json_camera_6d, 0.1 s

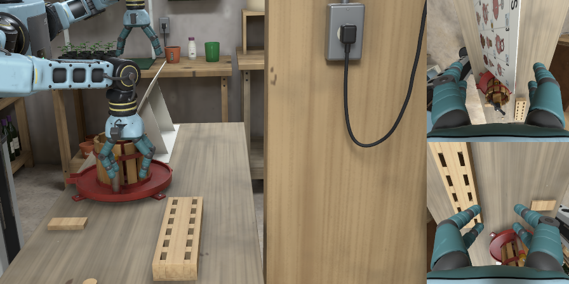R -193 63 1128, 3 94 33, -100 1 6, 53, tips 18 -35 131, 19 34 131, -19 35 131, -19 -34 131. L -245 -301 1630, 3 95 32, 99 0 -10, 112, tips 18 66 132, 19 -66 131, -19 -66 131, -19 65 131. Base. Camera 596, -3 -94 -33
{"right": {"position": [-0.193, 0.063, 1.128], "rotation": [-0.055, 0.331, -0.942, -0.998, 0.007, 0.061], "gripper": 0.053, "thumb": [0.018, -0.035, 0.131], "index": [0.019, 0.034, 0.131], "middle": [-0.019, 0.035, 0.131], "ring": [-0.019, -0.034, 0.131]}, "left": {"position": [-0.245, -0.301, 1.630], "rotation": [0.095, -0.326, 0.941, 0.995, 0.002, -0.100], "gripper": 0.112, "thumb": [0.018, 0.066, 0.132], "index": [0.019, -0.066, 0.131], "middle": [-0.019, -0.066, 0.131], "ring": [-0.019, 0.065, 0.131]}, "base": [0.000, 0.000, 0.000]}

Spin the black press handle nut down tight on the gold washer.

{"done": true}
